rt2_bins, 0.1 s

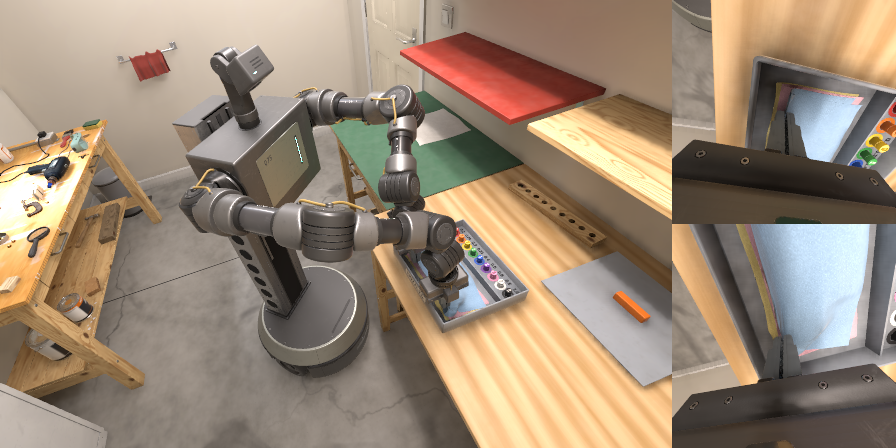R 651 -126 36, 7 8 -99, 71 70 11, 2. L 533 -5 37, 7 6 -100, 71 70 10, 2. Base. Camera 725 -643 860, -42 59 -70, 88 44 -16

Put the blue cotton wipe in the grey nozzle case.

0 128 128 128 128 128 128 221 128 128 128 128 128 128 221 128 128 128
